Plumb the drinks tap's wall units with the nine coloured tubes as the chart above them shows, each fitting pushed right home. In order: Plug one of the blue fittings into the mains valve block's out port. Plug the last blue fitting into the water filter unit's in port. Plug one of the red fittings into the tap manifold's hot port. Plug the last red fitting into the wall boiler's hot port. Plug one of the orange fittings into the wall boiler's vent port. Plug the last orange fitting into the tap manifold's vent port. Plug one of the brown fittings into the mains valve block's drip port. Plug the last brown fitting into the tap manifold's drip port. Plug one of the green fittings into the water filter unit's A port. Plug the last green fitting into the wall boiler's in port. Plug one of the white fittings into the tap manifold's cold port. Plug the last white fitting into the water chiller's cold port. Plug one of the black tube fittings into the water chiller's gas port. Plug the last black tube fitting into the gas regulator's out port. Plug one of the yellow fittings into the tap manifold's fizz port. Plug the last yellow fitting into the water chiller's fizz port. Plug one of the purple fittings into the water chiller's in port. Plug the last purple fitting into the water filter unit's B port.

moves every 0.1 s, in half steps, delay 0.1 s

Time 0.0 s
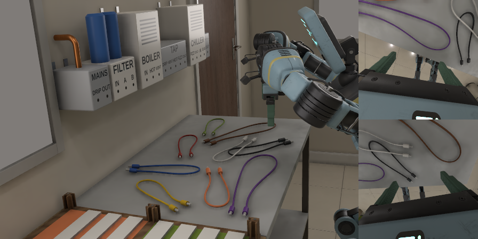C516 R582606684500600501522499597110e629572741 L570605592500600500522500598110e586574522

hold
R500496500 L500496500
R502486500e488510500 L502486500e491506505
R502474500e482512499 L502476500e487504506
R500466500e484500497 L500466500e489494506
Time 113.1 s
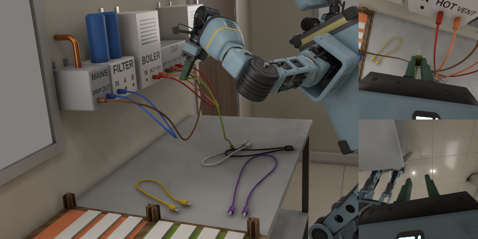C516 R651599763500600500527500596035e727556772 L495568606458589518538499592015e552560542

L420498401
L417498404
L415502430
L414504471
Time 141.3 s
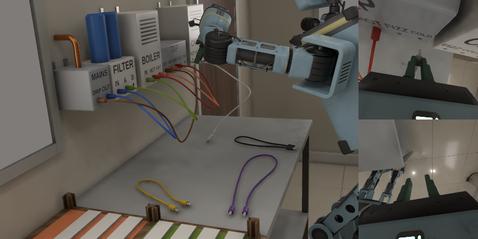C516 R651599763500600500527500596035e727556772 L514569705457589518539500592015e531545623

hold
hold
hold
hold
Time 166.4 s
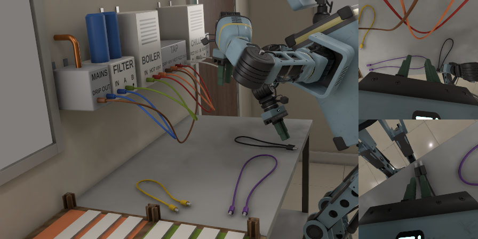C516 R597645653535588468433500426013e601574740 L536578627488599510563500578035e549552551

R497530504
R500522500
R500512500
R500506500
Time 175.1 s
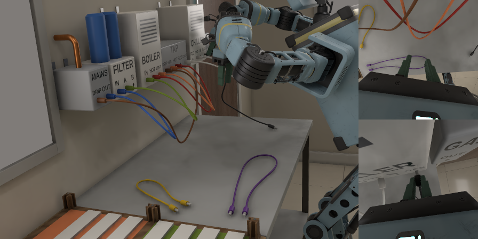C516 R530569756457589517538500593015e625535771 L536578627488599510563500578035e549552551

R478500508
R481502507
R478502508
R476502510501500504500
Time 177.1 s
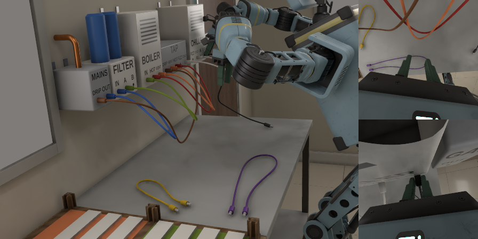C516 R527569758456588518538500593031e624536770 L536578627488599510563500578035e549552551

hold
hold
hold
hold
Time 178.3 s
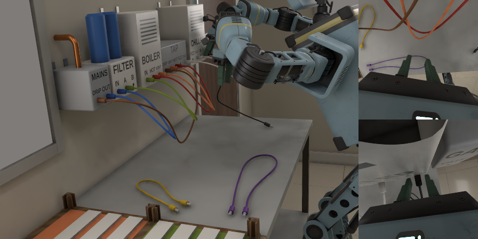C516 R527569758456588518538500593035e624536770 L536578627488599510563500578035e549552551

hold
hold
hold
hold
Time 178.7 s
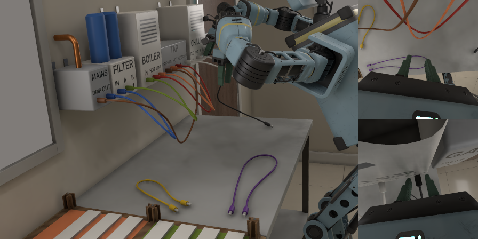C516 R527569758456588518538500593035e624536770 L536578627488599510563500578035e549552551

hold
R513488494
R531476487500502498500
R558466482499518496500
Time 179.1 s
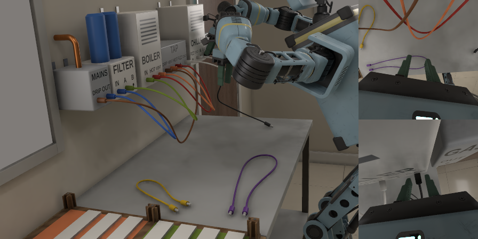C516 R529568757456588518538500593035e625535770 L535579627489599510563500578035e549552551

R579468477497538493500
R585496480495554493500
R580530486494566491500
R575550491492572490500
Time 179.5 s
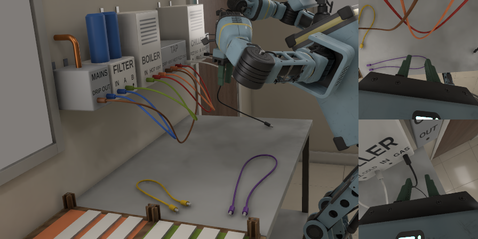C516 R548566752470591529570500572035e631529773 L536578627488599510563500578035e549552551

R572554492492572490500
R573554491489572492500e507504507
R571556488489572494500
R567558489489572496500
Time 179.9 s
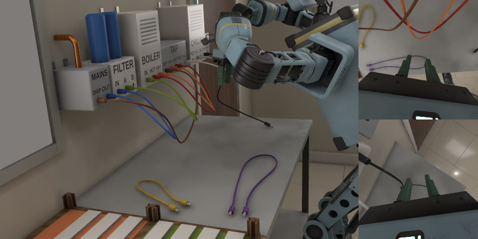C516 R564577750491594533597501525035e633530775 L536578627489599510563500578035e549552551

R563562489489572496500
R559564490488572498500
R555564489490570500500
R551566487489570502500e517526521
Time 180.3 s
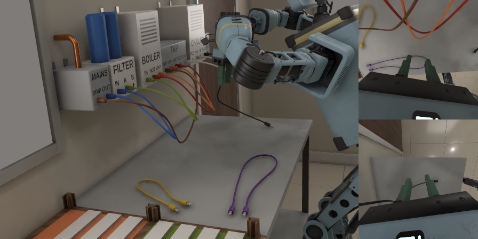C516 R577591747508597525596500471035e635536779 L535578627489599510563500578035e549552551

R548570484491572505500e520524522
R543570477491572506500
R536570470491572506500
R531570465493572507500
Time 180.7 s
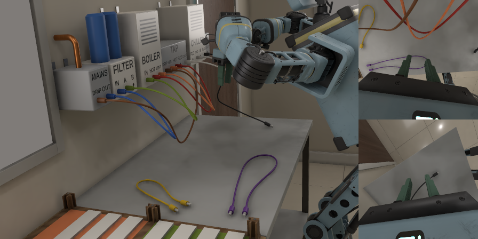C516 R585605743513598514572500430035e638541783 L536578627489599510563500578035e549552551

R527570460494572509500
R522566455496570509500
R521564451496570509500
R517566450498572512500e490526498
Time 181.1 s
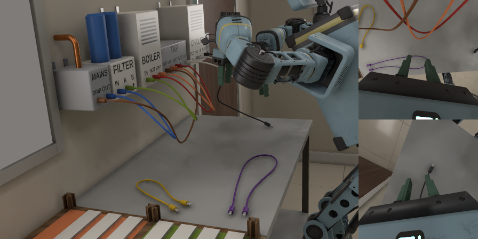C516 R592622732510600502519500402035e639551786 L536578627488599510563500578035e549552551

R515566452500570510500
R512562455501562508500
R509558463501552508500
R506548477501536506500
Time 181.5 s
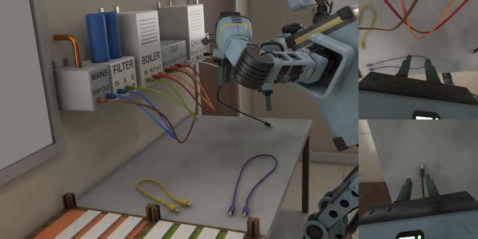C516 R594636723503600500472500404035e635558784 L535578627488599510563500578035e549552551

R500534488501518504500
R499518496500506502500
R500506500500502500500
R500500500
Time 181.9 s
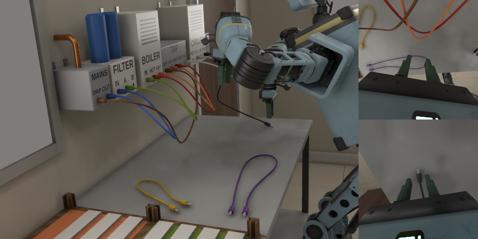C516 R595641721501600500464500407035e634561783 L535578627488599510563500578035e549552551

hold
R498502500
R496512501498504498500
R491522503499506496500
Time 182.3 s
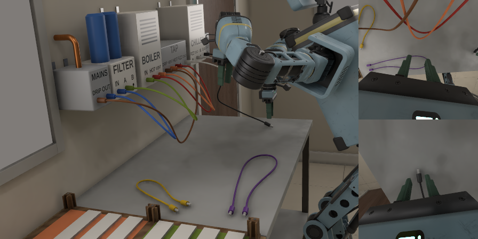C516 R594641721501600500464500407035e633561783 L536578627488599510563500578035e549552551

R489530502499508496500
R489534502498508498500
R493530503
R495520503
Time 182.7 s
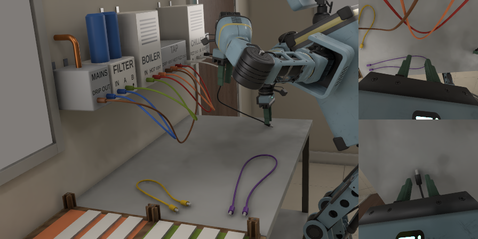C516 R592648722504600498458500409035e632566782 L535578627488599510563500578035e549552551

R496514501e496502497
R498510502e496498497
R498504502
hold
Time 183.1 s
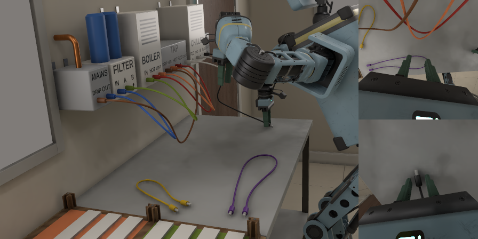C516 R592651722504600498458500409035e631567781 L535578627488599510563500578035e549552551

hold
R500500500500500500465
hold
hold
hold
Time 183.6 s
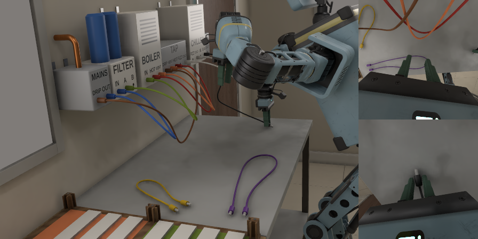C516 R591651722504600498458500409016e631567781 L536578627488599510563500578035e549552551

hold
hold
R500482500500498500500
R500460502498494498500
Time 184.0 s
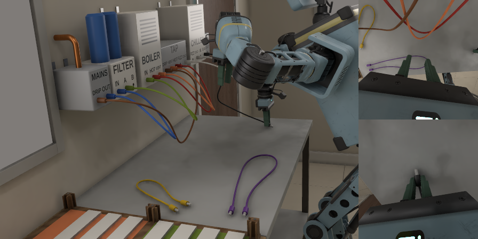C516 R592650722504600498459500409015e631567781 L536578627488599510563500578035e549552551

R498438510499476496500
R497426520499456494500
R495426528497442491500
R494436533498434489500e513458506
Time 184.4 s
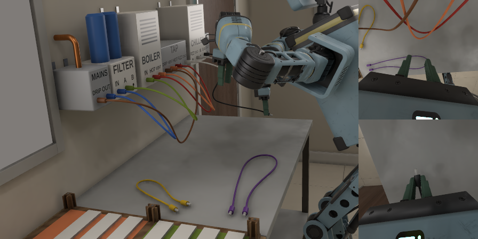C516 R591636725508600499481500402015e633560783 L536578627488599510563500578035e549552551

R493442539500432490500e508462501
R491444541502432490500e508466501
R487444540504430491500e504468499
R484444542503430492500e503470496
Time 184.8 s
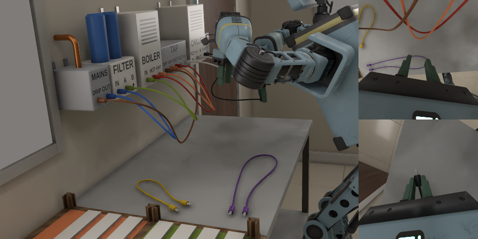C516 R589623734514599505533500405016e635551783 L536578627488599510563500578035e549552551

R484446542505432493500e505468497
R482446544507432493500
R478444543507430493500
R476446543507432493500
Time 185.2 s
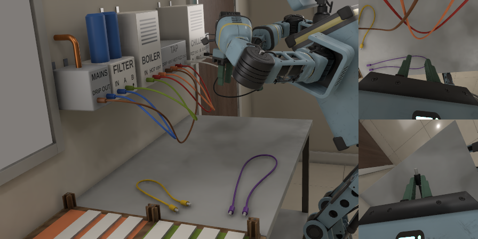C516 R585611743514598517576500435015e636544783 L536578627488599510563500578035e549552551

R473446540509432495500
R469446537511432498500
R467446535511432498500e511468496
R463444534510432500500
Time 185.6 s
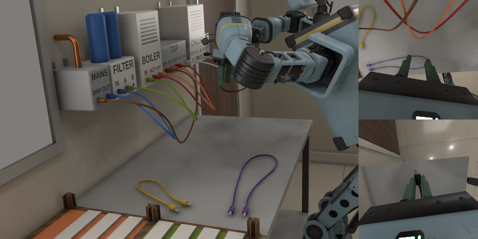C516 R579599752506596529598500481015e638539782 L536578627488599510563500578035e549552551

R460446530510430502500
R457448527510430502500
R453448524509432504500
R451448522509432506500
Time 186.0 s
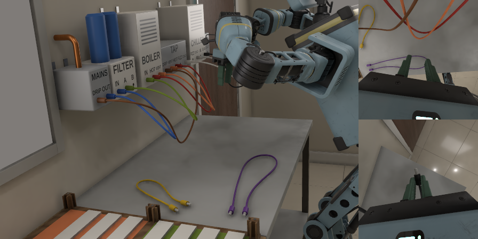C516 R568585759486593534592500539015e642534782 L536578627488599510563500578035e549552551

R452448520509432506500e519488505
R450448520507432507500e519494507
R444450519506432509500e515498507
R439456522505436509500
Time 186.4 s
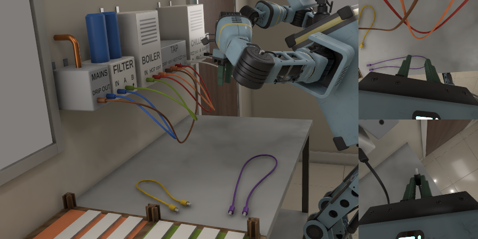C516 R559576763467590528566500575015e645533783 L536578627488599510563500578035e549552551

R430470526503452507500
R426492530503470505500
R439502522
R461504513
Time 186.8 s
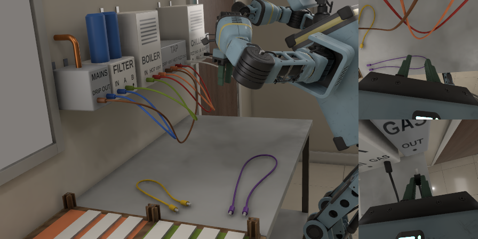C516 R542571769456588518539500592015e640535782 L535579627488599509563500578035e549552551

R483502505500500500500
hold
hold
hold
R513488494
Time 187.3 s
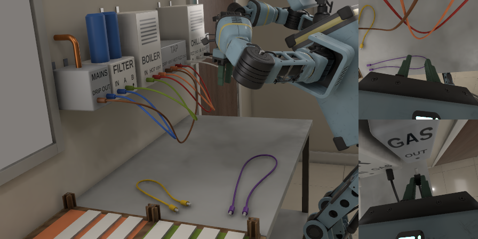C516 R540571770456588518539500592015e638536781 L536578627488599510563500578035e549552551

R533476488500502500500
R556470480500518498500
R574478474499536496500
R571512478497554495500
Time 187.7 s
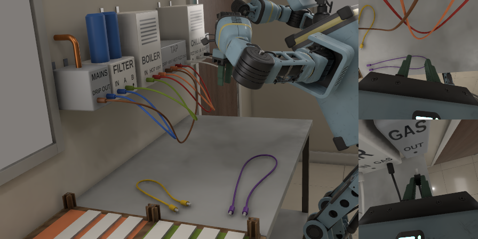C516 R549566767458588522548500588015e644531782 L536578627488599510563500578035e549552551

R562550483497566495500e503488496
R555568487497570493500
R551570487495572495500
R549574484494572497500
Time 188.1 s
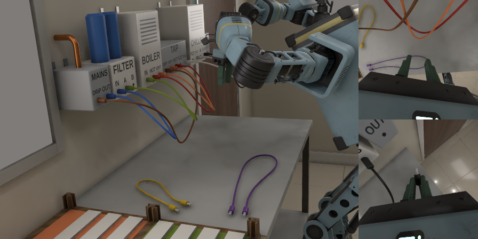C516 R563576763476590537583500555015e642531781 L535578627488599510563500578035e549552551

R550570482494570497500
R549572478494570497500
R547572476494572499500e475524494
R547572476494572499500e480524497
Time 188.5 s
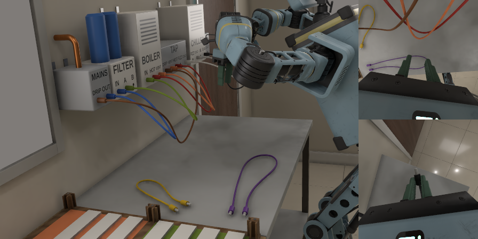C516 R572590759495591540599500511015e639535781 L536578627488599510563500578035e549552551

R545568473494572499500
R544570471496572501500
R540574469495570503500
R536574470495570503500
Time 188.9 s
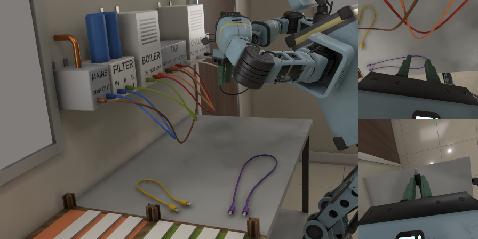C516 R582606754516593534590500457015e635541781 L536578627488599510563500578035e549552551

R533574473495572503500
R529576477497572504500e504540511
R526578478497570504500e505540509
R522580480497570506500
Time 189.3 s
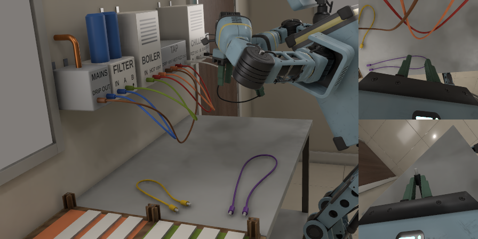C516 R590623747528594519555500417015e634551782 L536578627488599510563500578035e549552551

R517580483497570506500
R515574486499564504500
R510564488501554504500
R508548491501536504500
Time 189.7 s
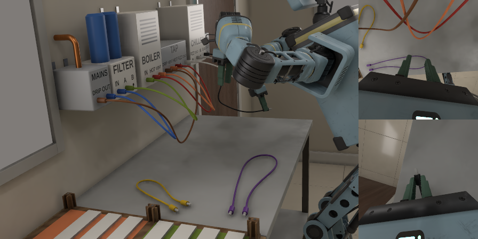C516 R594642743530595501502500400015e637564785 L536578627488599510563500578035e549552551

R505532497500520502500
R502516498500510502500
hold
hold
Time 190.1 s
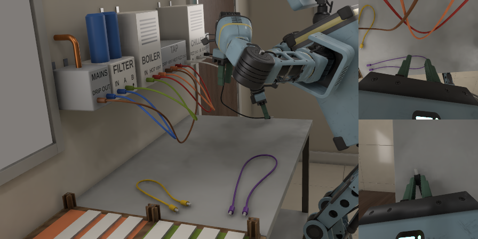C516 R595648742528596497487500401015e638566786 L536578627488599510563500578035e549552551

hold
R498502500
R498506500
R500508500
R500508500
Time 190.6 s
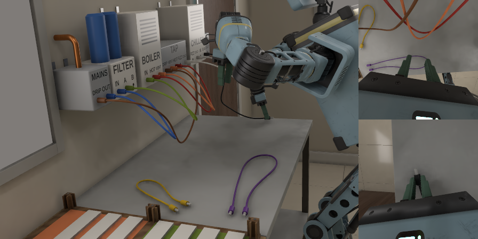C516 R595649742528596497487500401015e638567786 L536578627488599510563500578035e549552551

R500510500
R500510500
R500508500
R500508500
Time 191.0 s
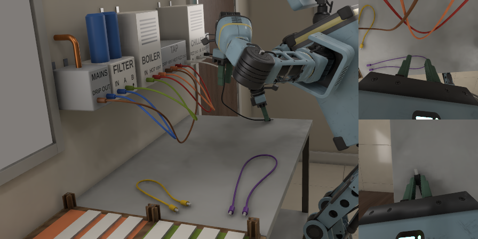C516 R595650742528596497487500401015e638568786 L536578627488599510563500578035e549552551

R500508500
hold
R500500500
hold
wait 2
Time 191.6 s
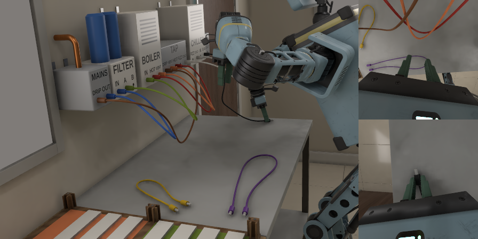C516 R595651742528596497487500401015e638568785 L536578627488599510563500578035e549552551

hold
hold
R502500500500500498520
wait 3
R500496500
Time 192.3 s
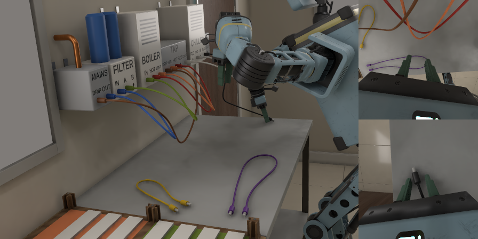C516 R595651742529596497487500401035e638568785 L536578627488599510563500578035e549552551

R498486500
R500472500499500496500
R502458500495500481500
R502454500495502471500
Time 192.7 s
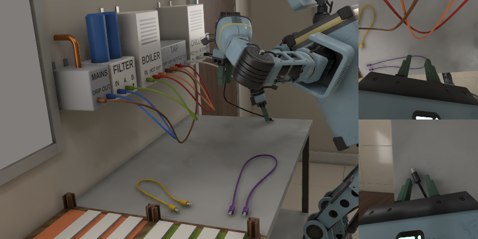C516 R595648742530595496487500401035e638567785 L536578627488599510563500578035e549552551

R500464498497502473500
R502480498497500483500
R502492500499500494500
R500498500500500498500
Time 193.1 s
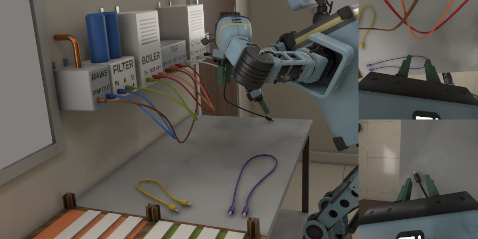C516 R596640742547588493487499401035e633565783 L535578627488599510563500578035e549552551

hold
hold
R504500503501496508500
R508502503503490519500
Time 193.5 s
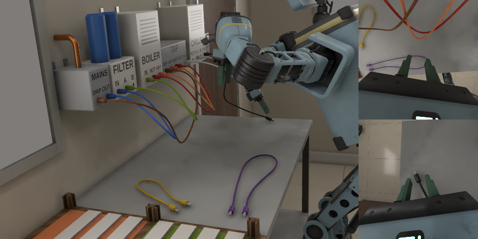C516 R596640742546588494487500401035e634565783 L535578627489599510563500578035e549552551

R511502506502484533500
R513502506502478545500
R513500506501474549500
R511498504498476544500
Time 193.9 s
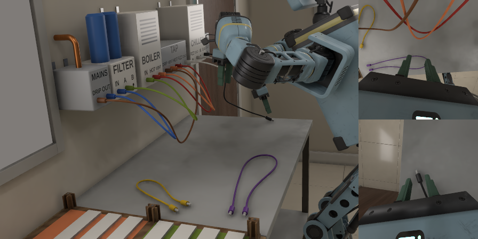C516 R598641743526597499499500400035e642563788 L535578627489599510563500578035e549552551

R508498501496484532500
R506498501499490518500
R504500501499496508500e515494505
R500500500
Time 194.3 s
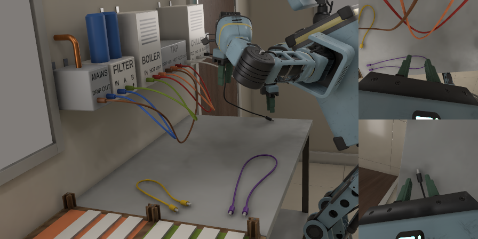C516 R600640743501600500512500401035e654562793 L536578627488599510563500578035e549552551

R500500500500500500500
hold
R500502500
R496512497
